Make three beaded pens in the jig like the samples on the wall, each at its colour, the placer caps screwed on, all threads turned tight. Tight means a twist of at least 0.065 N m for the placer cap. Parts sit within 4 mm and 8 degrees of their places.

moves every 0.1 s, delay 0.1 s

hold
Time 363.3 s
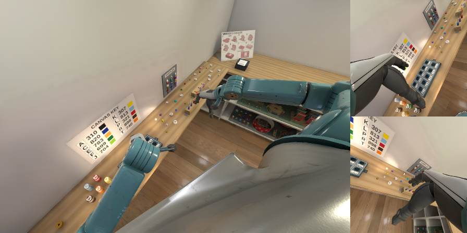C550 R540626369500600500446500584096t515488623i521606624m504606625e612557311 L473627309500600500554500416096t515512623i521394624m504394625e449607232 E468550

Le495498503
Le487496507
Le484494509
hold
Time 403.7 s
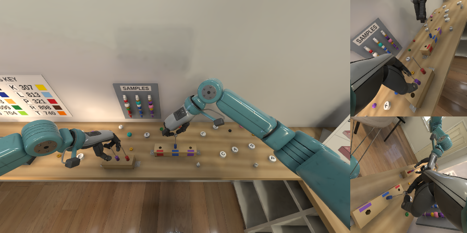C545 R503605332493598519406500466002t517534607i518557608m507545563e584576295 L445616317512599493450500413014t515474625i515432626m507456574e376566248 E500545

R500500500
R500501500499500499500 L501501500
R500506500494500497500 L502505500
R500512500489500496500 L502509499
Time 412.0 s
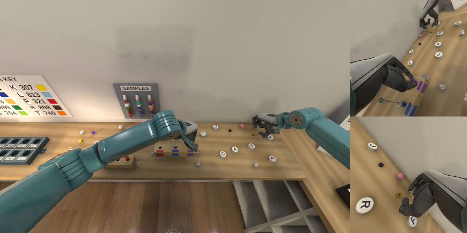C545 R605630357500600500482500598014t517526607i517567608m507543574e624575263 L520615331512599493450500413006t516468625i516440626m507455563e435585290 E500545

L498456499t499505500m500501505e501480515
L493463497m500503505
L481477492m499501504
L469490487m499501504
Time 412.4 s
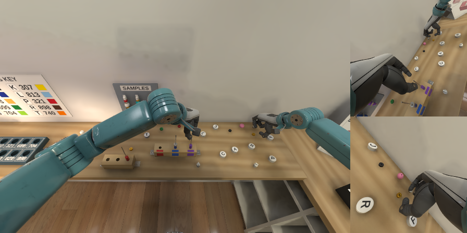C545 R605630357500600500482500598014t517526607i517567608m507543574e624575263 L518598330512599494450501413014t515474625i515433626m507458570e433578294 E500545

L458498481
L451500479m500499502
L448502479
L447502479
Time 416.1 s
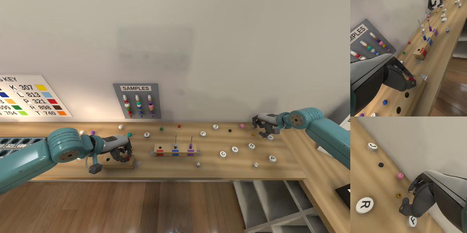C545 R605630357500600500482500598014t517526607i517567608m507543574e624575263 L457622317512599493450500413000t515465625i516443626m506456573e382575253 E500545

L501472501m500500497
L503466501m500500497
L510471504m500500497
L520480509
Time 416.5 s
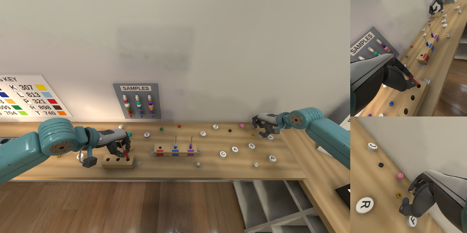C545 R605630357500600500482500598014t517526607i517567608m507543574e624575263 L458609317512599494450501413000t515465625i517444626m506456569e382572258 E500545

L533489515499500500500m500500497
L542494519
L546496521t502489496m500500497
L545497520
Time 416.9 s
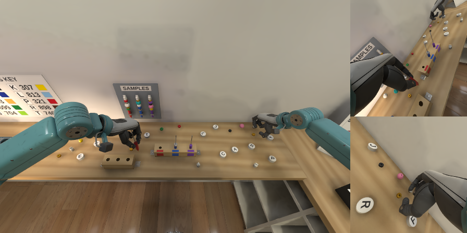C545 R605631357500600500482500598014t517526607i517567608m507543574e624575263 L473605324512599492450499413000t515465625i517444626m506456566e397579273 E500545

L537501516m500499497
L528507512
L516514507
L506517503
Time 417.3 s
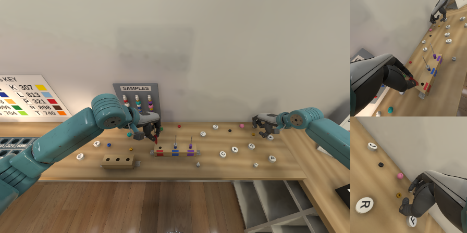C545 R605631357500600500482500598014t517526607i517567608m507543574e623575263 L488607331512599492450499413000t515465624i517444626m506455563e408583281 E500545

L501512500
hold
hold
hold
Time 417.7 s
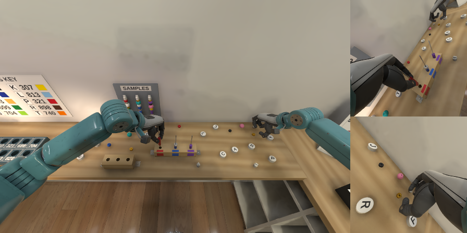C545 R605630357500600500482500598014t517526607i517567608m507543574e624575263 L488610331512599493450500413000t515465624i517444626m506455563e409584279 E500545

L500501500
L500504500t503489497
L500506500
L500506500
L500506500
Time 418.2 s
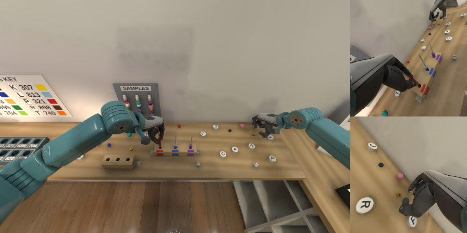C545 R605631357500600500482500598014t517526607i517567608m507543574e624575263 L488612331512599493450500413000t516465624i517444626m506455563e409585279 E500545

L500506500
L500506500
L500505500
L500505500
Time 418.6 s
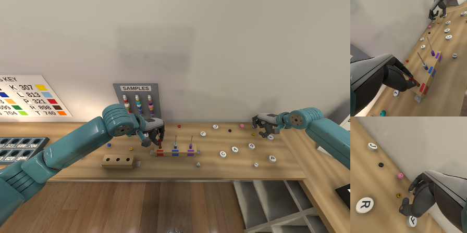C545 R605630357500600500482500598014t517526607i517567608m507543574e624575263 L488615331512599493450500413000t516465624i517444626m506455563e409586278 E500545

L500506500
L500506500
L500506500
L500506500
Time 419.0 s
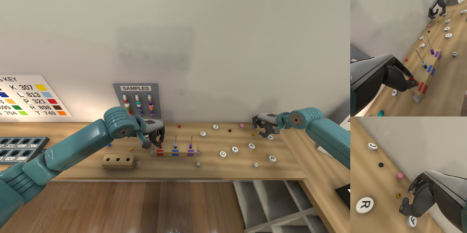C545 R605630357500600500482500598014t517526607i517567608m507543574e624575263 L488617331512599493450500413000t516465624i517444626m506455563e409587277 E500545

L500505500
L500505500
L500506500
L500506500
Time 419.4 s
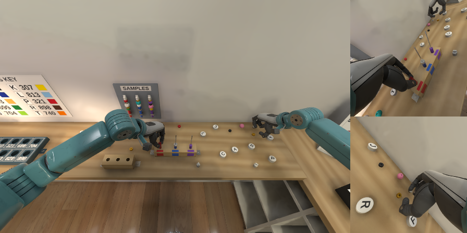C545 R605630357500600500482500598014t517526607i517567608m507543574e624575263 L488620331512599493450500413000t516465624i517444626m506455563e409588276 E500545

L500506500
L500506500
hold
Le498498501
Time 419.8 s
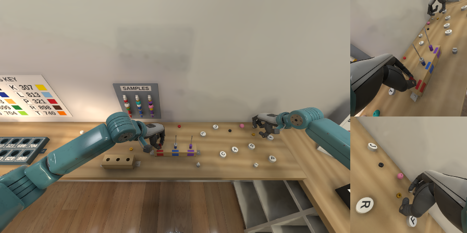C545 R605630357500600500482500598014t517526607i517567608m507543574e624575263 L488622331512599493450500413000t516465624i517444626m506455563e409588275 E500545

hold
Li501510497
L500500500t502490497i501508497
Lt501496499i500504499
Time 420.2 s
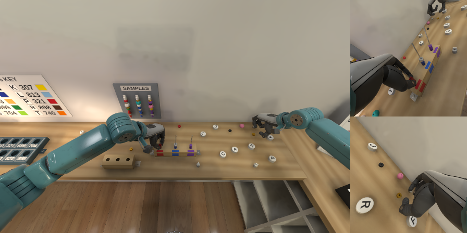C545 R605630357500600500482500598014t517526607i517567608m507543574e624575263 L488622331512599493450500413000t516465624i517444626m506455563e408588276 E500545

L500501500t500501500i500500499
Lt500501500i500499500
L500499500t500502500i500499500
L500491500t500502500i500498500
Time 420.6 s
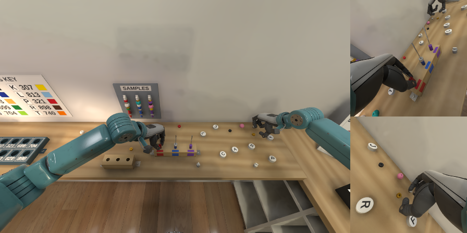C545 R605630357500600500482500598014t517526607i517567608m507543574e624575263 L488622331512599493450500413003t516467625i517442626m506455563e408588276 E500545

L500481500t500504500i500495500m500500501
L500468500t499508500i499490500m500500502
L500459500t500506500m500501507
L500459500502503501500t500504500m500501504
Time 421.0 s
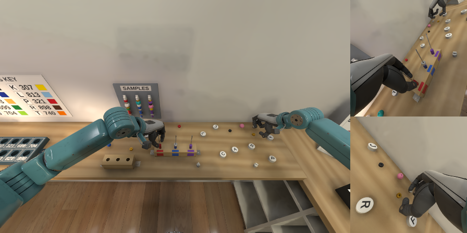C545 R605630357500600500482500598014t517526607i517567608m507543574e624575263 L488610331512599493451500413014t515474625i516433626m506456566e408584280 E500545

L501465500504506502500t500501500m500501506
L501477504506510503500m500500505
L501488508507512504500m500500505
L500496507505509504500m500500502
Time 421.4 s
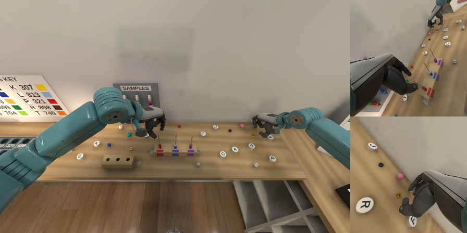C545 R605630357500600500482500598014t517526607i517567608m507543574e624575263 L488599333507600500439504421016t515475625i516432626m506456572e408578284 E500545

Lm500500502
hold
hold
Li499499500
Lt500507501i499492501
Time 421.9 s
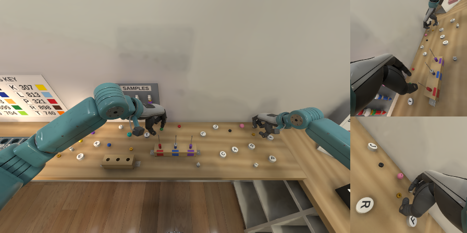C545 R605630357500600500482500598014t517526607i517567608m507543574e624575263 L488599334506600502437505423016t515475625i516431626m506456574e408578285 E500545

Lt499519502i499479502
Lt500528500i500473500
Lt500529497i501476497
Li501484496
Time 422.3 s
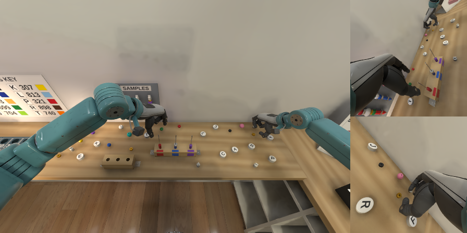C545 R605630357500600500482500598014t517526607i517567608m507543574e624575263 L488599334506600502437505423051t515497626i515406627m506456574e408578285 E500545

Lt500510498
Lt500504499
hold
hold
L500503504502503501500t500496501i500506501
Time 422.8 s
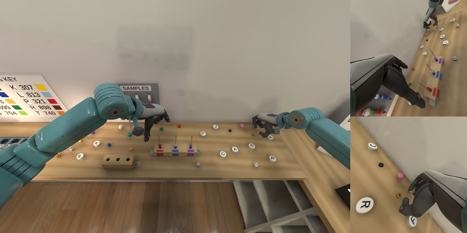C545 R605630357500600500482500598014t517526607i517567608m507543574e624575263 L488599334506600501437505423070t515512623i515397625m506456574e408578285 E500545

L500507509504507502500t500491501i500511501
L500510513505509503500t500486501i500511500
L500512514506510503500t500488498i500507498
L500513514507511503500t500489493i500508490
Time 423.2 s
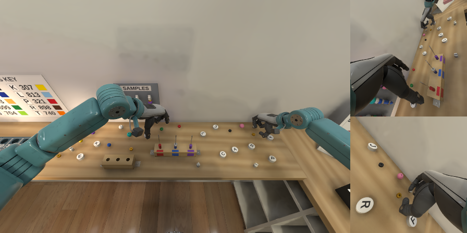C545 R605630357500600500482500598014t517526607i517567608m507543574e624575263 L488602338503600507429507430052t515500624i515410626m506456574e409578285 E500545

L499513514507511504500t500488485i500511482
L499512515507511504500t501490485i501510485
L500512515507511504500t501490490i501509492
L500512515506511503500t501488495i501509498
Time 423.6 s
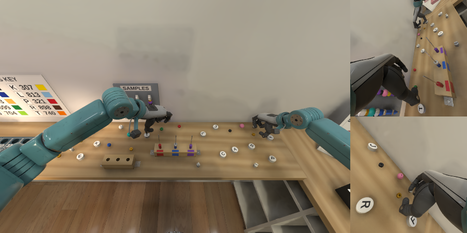C545 R605630357500600500482500598014t517526607i517567608m507543574e624575263 L487608345498598518417509445028t516484608i516424608m506456574e409578285 E500545

L500512514506510503500t500498498i500501499m500500499
L499512514507510504500t500500499i500502500m499500500
L499513514507511504500t500499500i500503500
L500513515506511504500
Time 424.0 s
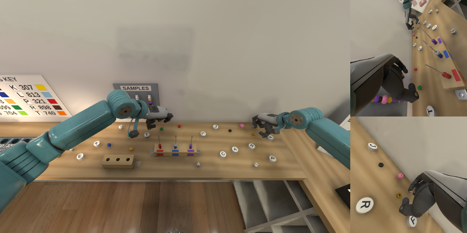C545 R605630357500600500482500598014t517526607i517567608m507543574e624575263 L487613351497596527410508458022t516480606i517428608m506456574e411577286 E500545

L500512515507511503500t500497500
L500512514507511503500i500502499m501500500
L499513514506510504500t501497499i501504499m501500498
L499513514506510504500t500501500i500501500m501500500
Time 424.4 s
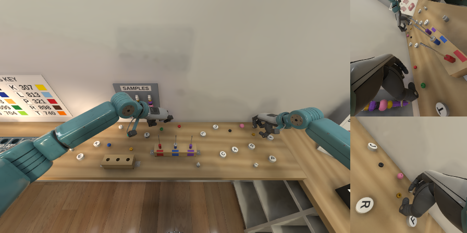C545 R605630357500600500482500598014t517526607i517567608m507543574e624575263 L487618358497593536404507474017t516476606i517432607m506456574e413577288 E500545

L499515512507511504500t500498500i500501500m500500499
L499517509507511504500t500499500i499498500m500500501
L499518507506510503500i500498500
L500516504506509503500
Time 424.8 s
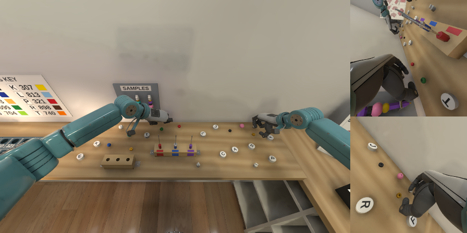C545 R605630357500600500482500598014t517526607i517567608m507543574e624575263 L486625363498589545400503490015t517475606i517432607m506457574e416578289 E500545

L500513501505507503500
L500508500503504501500
hold
L500500501500500500500
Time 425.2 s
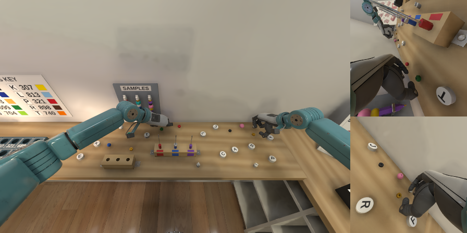C545 R605630357500600500482500598014t517526607i517567608m507543574e624575263 L487629364500586550400500499016t517474606i517431607m507457574e417579288 E500545

hold
L500500500
L500505500
L499511501
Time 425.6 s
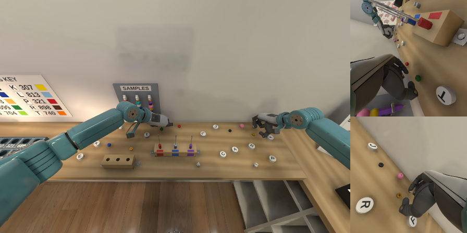C545 R605630357500600500482500598014t517526607i517567608m507543574e624575263 L487630364500586550400500499016t517474606i517431607m507457574e417580288 E500545

L500514501
L500514502
L500511502
L500508502
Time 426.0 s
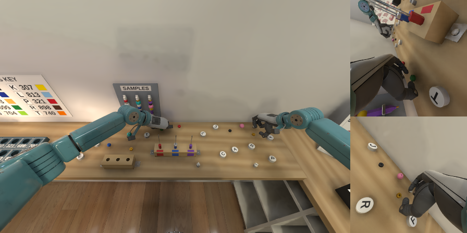C545 R605630357500600500482500598014t517526607i517567608m507543574e624575263 L486635365500587550400500499016t517474606i517431607m507457574e419581288 E500545

L500504501
hold
hold
L500501500t501498500i500502500
Lt501495500i500504500
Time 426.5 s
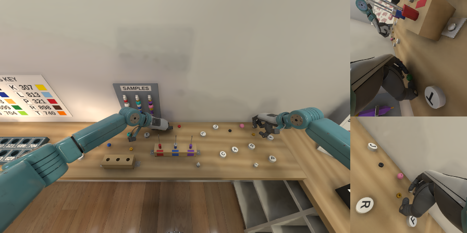C545 R605630357500600500482500598014t517526607i517567608m507543574e624575263 L486637365500586550400500499015t517474606i517432607m507457574e420582288 E500545

L501501500i500504500
Li500504500
Li501504500
Lt500499500i501504500
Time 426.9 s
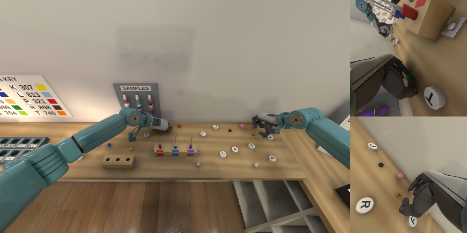C545 R605630357500600500482500598014t517526607i517567608m507543574e624575263 L487637365500586550400500499008t518469606i518437607m507457574e420582288 E500545

Lt500498500i501504500
Li500502500
Lt500500499
L499499500t500498498i500503498m500500497
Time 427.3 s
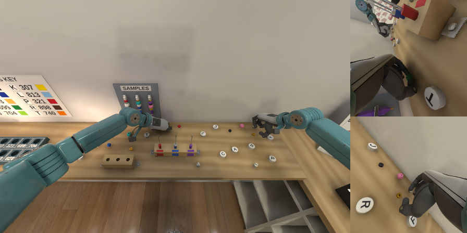C545 R605630357500600500482500598014t517526607i517567608m507543574e624575263 L487637365500586550400500499006t518469606i518439608m507457574e420582288 E500545

L499491500500502500500t500496498i500504498
L500481499500503500500m500500497
L500470494500505500500t500499500i500502499m500500497e488485505
L500462488499508500500m500500497
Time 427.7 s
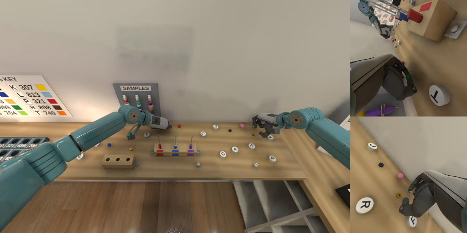C545 R605630357500600500482500598014t517526607i517567608m507543574e624575263 L487631365501586550400500502005t518468606i518439607m507456571e417579289 E500545

L500458478499510500500t500499500m500500497
L500459468500510500500t500498499i500504499m500500497
L500462461500511500500t500497499i501504499m500500497
L501465459499511500500i501505498
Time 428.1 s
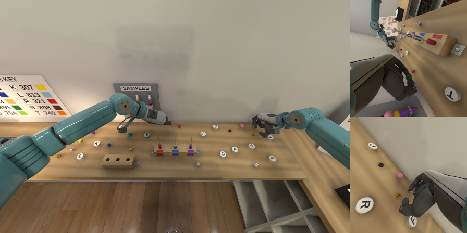C545 R605631357500600500482500598014t517526607i517567608m507543574e624575263 L487614354508586550401500516005t518468606i518439608m507456567e407572287 E500545

L502470459499510500500t500496498m500499498
L503474462499509500500i501505498m500499498
L503482469499508500500m500499498
L503489478500505500500t501495498i501506497
